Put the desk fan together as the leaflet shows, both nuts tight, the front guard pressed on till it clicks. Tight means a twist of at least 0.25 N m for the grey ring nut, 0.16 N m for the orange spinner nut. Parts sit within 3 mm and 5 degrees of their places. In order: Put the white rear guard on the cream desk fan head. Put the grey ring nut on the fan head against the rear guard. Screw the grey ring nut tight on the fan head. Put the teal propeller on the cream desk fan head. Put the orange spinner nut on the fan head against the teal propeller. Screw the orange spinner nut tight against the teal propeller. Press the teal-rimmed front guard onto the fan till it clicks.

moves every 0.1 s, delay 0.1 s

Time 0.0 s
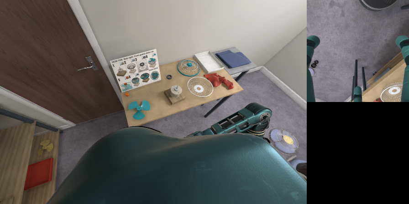C561 R606662277500600500455500589148t500416653i573542653m427542653e543629267

hold
R500497500
R500490500e500491500
R500483500e500482500
R500481500e499479500
R499485499e499484500
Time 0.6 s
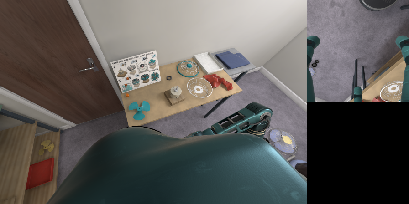C561 R607661277500600500455500590148t500416653i573542653m427542653e543628267

R499492500e500492500
R500498500
hold
hold
hold
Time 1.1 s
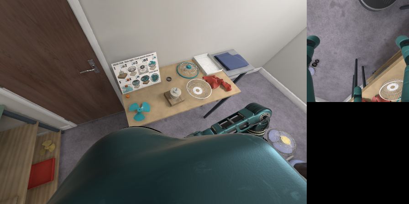C561 R606662277500600500455500589148t500416653i573542653m427542653e543629267

R489505505502497500500t500502500i498499500m502499500
R478512511503493500500t500508500i493496500m507496500
R467518517504491500500t500512500i490494500m510494500
R460520521505490500500t500511500i490494500m510494500
R455521522506489501500t500508500i491495500m509495500
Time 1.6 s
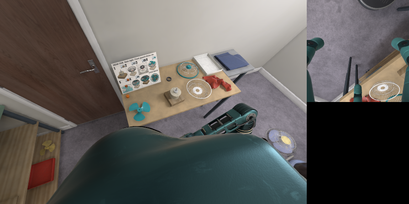C561 R596667283500600505447496584132t500425653i564537653m436537653e535634266

R454521523507489502500t500505500i491495500m509495500
R453521523507489503500t500505500i491495500m509495500
R453521523506489504500t500506500i491495500m509495500
R453519524505490505500t500507500i491495500m509495500
R452519524505491506500t500508500i490494500m510494500
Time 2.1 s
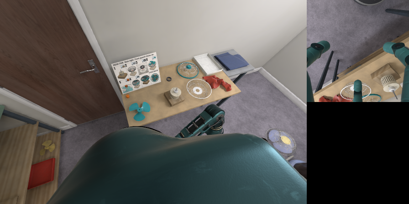C561 R571679295494599515431485571106t500435653i552530653m448530653e516645262

R451518524505491506500t500508500i490494500m510494500
R452518524505491506500t500508500i490494500m510494500
R452517524505491506500t500508500i490494500m510494500
R452517523504491507500t500508500i489494500m511494500
R452517524504491507500t500509500i489494500m511494500
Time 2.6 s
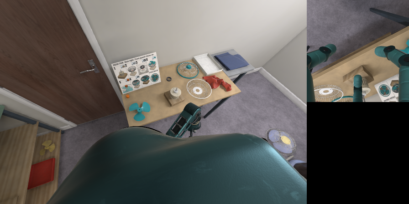C561 R544688308480596521422472556076t500447653i537521653m463522653e503649258

R452518524504491507500t500512500i495497500m505497500
R452517524504491507500t500512500i495497500m505497500
R453517524503492507500t500513500
R456515523503493507500t500503499i494497498m506497498
R461513520503493506500t500510496i485491494m516491494
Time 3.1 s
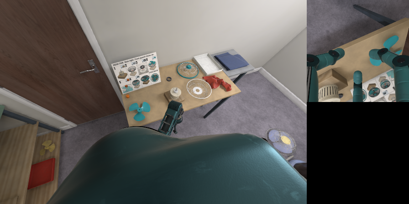C561 R517697321465591522419459542050t500465653i528516653m472516653e497650256

R470510516502494505500t500502500i499499500m501499500
R478508512501496504500t500509498i493496498m507496498
R489504507501498502500t500500502i508504503m492505503
hold
hold
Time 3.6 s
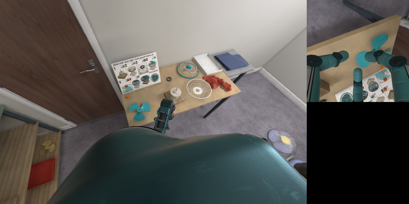C561 R505702327458588521419453534037t500471652i522513651m478513651e496649258

R500500499
hold
B500500496
B500500490
B500500481
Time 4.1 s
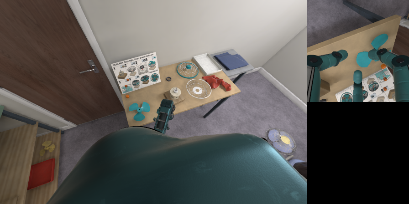C561 R505702327458588521419453534045t500469653i527516653m473516653e496649258

B500500473
R501500500 B500500466
B500500460
B500500453
B500500446
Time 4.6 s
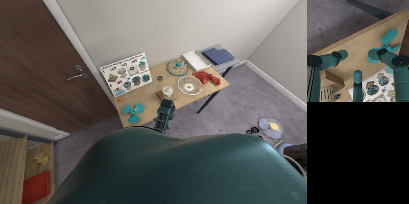C561 R505702327458588521419453534045t500469653i527516653m473516653e495649258

B500500440
R501500500 B500500435
B500500431
B500500427
B500500423
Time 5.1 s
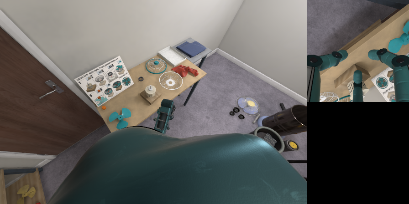C561 R505702327458588521419453534045t500469653i527516653m473516653e495649258

B500500421
B500500418
B500500416
B500500415
B500500415
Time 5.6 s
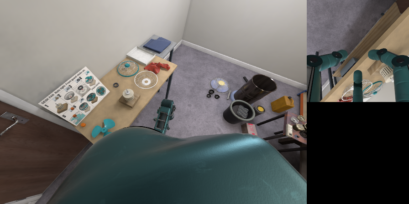C561 R505702327458588521419453534045t500469653i527516653m473516653e496649258

B500500415
B500500416
B500500419
B500500422
B500500425
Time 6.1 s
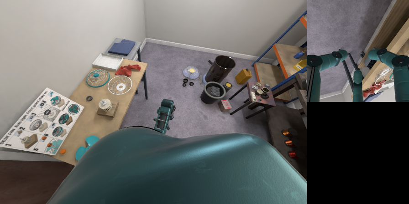C561 R505702327458588521419453534045t500469653i527516653m473516653e496649258

B500500428
B500500433
B500500439
B500500445
B500500450
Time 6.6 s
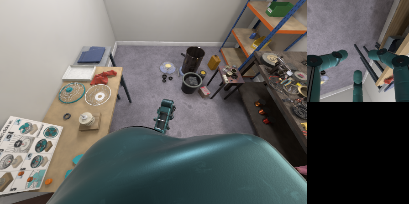C561 R505702327458588521419453534045t500469653i527516653m473516653e495649258

B500500457
B500500464
R499500500 B500500471
B500500478
B500500486
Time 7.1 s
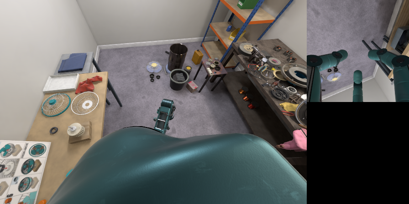C561 R505702327458588521419453534045t500469653i527516653m473516653e495649258

R499499500
B503500503
B510500514
B519500526
R498501502 B528501538
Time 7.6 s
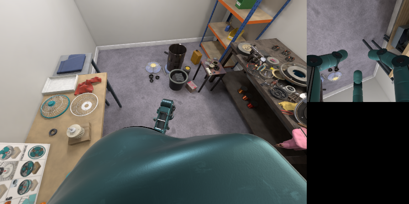C561 R505701328458588521419453534045t500469653i527516653m473516653e495649259

B536502549
B542502557
R498501502 B548503563
B553503570
R498500500 B556504574
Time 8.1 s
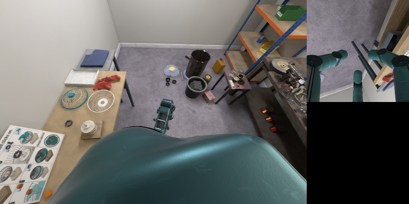C561 R504702327458588521419453534045t500469653i527516653m473516653e497649256

B558504578
B559504579
B559504578
B557504576
B554504572
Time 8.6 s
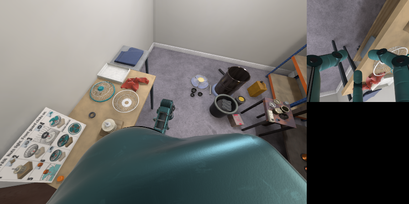C561 R504702327458588521419453534045t500469653i527516653m473516653e495649258

B550503566
B545503558
B538502549
R501499498 B530502539
B522501528
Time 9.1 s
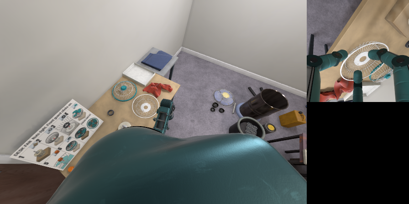C561 R505702327458588521419453535045t500469653i527516653m473516653e496649257

R502499497 B514501517
hold
R502499498
hold
hold
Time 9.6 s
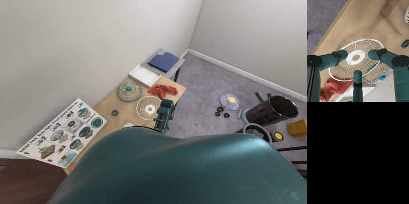C561 R505702327458588521419453534045t500469653i527516653m473516653e496649258

hold
hold
hold
R500500500
hold
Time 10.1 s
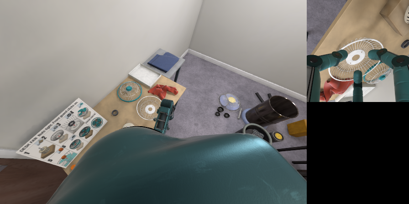C561 R505702327458588521419453534045t500469653i527516653m473516653e496649258

hold
R512503507501500503500
R525506515502501506500
R536509521502502508500
R540511524503502509500
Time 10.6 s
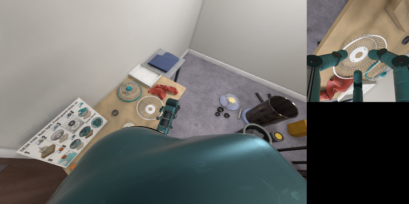C561 R512703331453585523422447534045t500469653i527516653m473516653e499648262

R534513522503501508500
R522514518502501506500
R507516512501501503500
R497516508
R494510504
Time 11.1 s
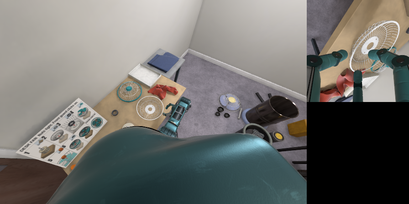C561 R523711341443578526430437534045t500469653i527516653m473516653e510642275

hold
hold
hold
R496506502t500505500i496497500m505497500
R492513505501500501500
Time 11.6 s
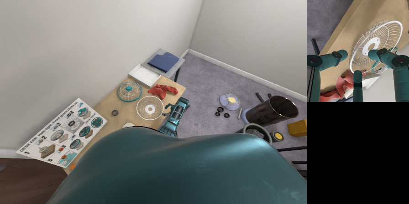C561 R522713342444578527429438534045t500469653i527516653m473516653e510641276

R488517506t500505500i495497500
R487518506t500505500i495497500m505497500
R487518507t500505500i495497500m505497500
R488516506t500505500i495497500
R491513504t500505500i495497500m505497500
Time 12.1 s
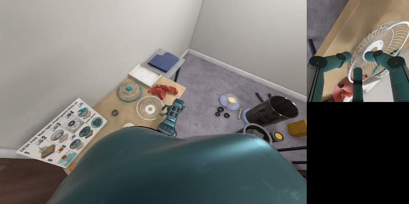C561 R515722345443577527430437533028t500478653i520511653m480511653e510640280

R493510504t500505500i495497500m505497500
R497506502t500505500i495497500m505497500
R500503500t500505500i495497500m505497500
Rt500505500i495497500m505497500
R501501499t500505500i495497500m505497500
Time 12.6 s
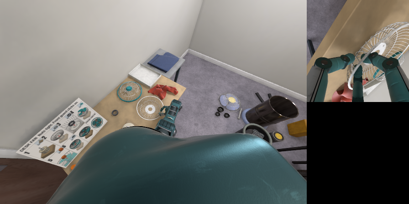C561 R513726346443577527430437533013t500485653i513507653m487507653e510638284

Rt500505500i495497500m505497500
R501501499t500505500i495497500m505497500
Rt500500499i494497499m506497499
Rt500506497i492495495m508496495
Rt500516491i481489486m519489486
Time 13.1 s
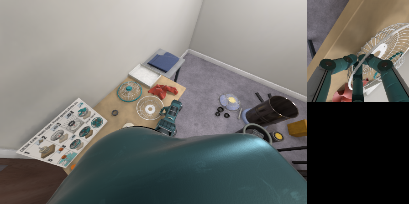C561 R514726346443577527430437533003t500489653i508505654m492505654e510638284

Rt500525484i472484475m528484475
Rt500526483i470483473m530483473
hold
R500497501
R500487501
R498476500500499500500
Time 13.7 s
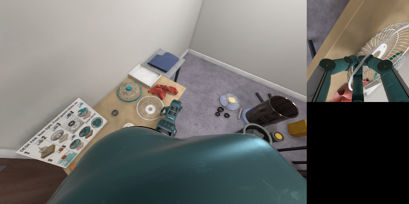C561 R514726346443578527430437533000t500491652i506503651m495503651e510638284

R492466500500493500500
R485460501500486501500
R480459502500480501500
R478461502500478501500
R477462502500478501500
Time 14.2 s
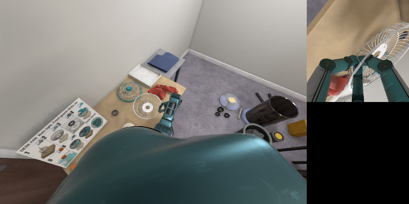C561 R508708346440579516424438520000t500491652i506503651m495503651e505641280

R477464502500478502500
R476466501500477502500
R476468501500477502500
R476470500500478502500
R476472499500478502500
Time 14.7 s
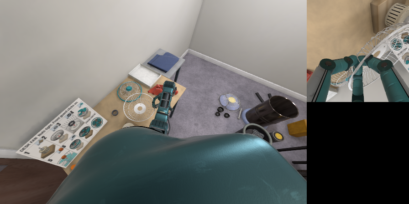C561 R495690346439578490423438488000t500491652i506503651m495503651e501639285

R475476498499478502500
R474480496499478502500
R473484494500478501500
R472487492500478501500
R472490491499478501500
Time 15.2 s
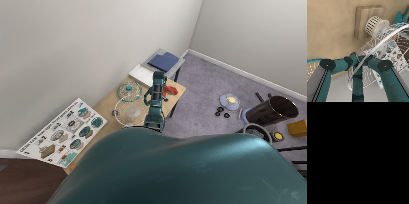C561 R482678343447578466435437458000t500491652i506503651m495503651e495636291

R472493490500478500500
R472496488500478500500
R472499487500478501500
R472501486500479501500
R474503486500481501500
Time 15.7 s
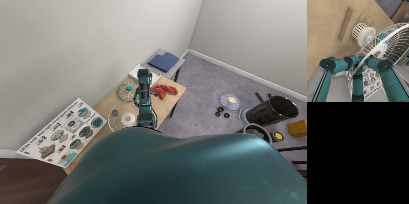C561 R469675337464578449454437437000t500491652i506503651m495503651e486635292

R479505488499484501500
R484507491499488501500
R491512495499493500500
R496515497499497500500
R499510499
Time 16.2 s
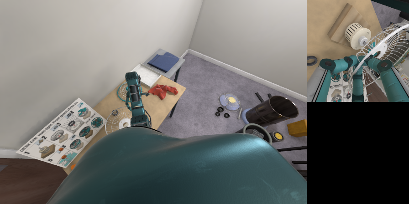C561 R458678331481578440476437426000t500491652i506503651m495503651e480636290

hold
hold
hold
R500506500500499500500
R499514500501498500500
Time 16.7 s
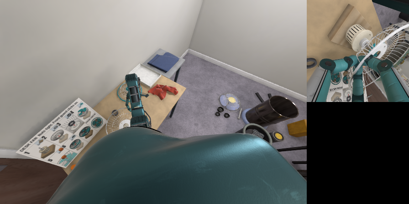C561 R457681331481578440477437426000t500491652i506503651m495503651e479636289

R499520499501498500500
R499523499
R500522500500499500500
R500518500
R500513500
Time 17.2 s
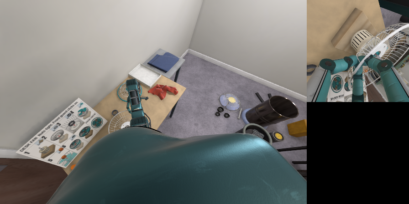C561 R457691331483578440479438425000t500491652i506503651m495503651e479637288

R500510500
R501509500
R501508500
R500506500
R500505500
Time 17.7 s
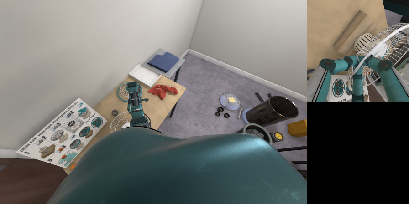C561 R457698331483578440479438425000t500491652i506503651m495503651e479637288

hold
hold
hold
R500499499500500500500t500520487i476486479m524486479
Rt500497497i498499494m501499494
R499499498t500475501i526515501m473515501
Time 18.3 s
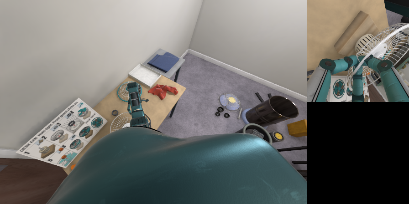C561 R457699331483579441479438424000t500491652i506503651m495503651e479637288

R500497500t500462501i534520502m465520502
R502488507t500463501i533519503m465520503
R504480515t500480500i521512501m480512501
R504476518
R501478517501499499500i504502500
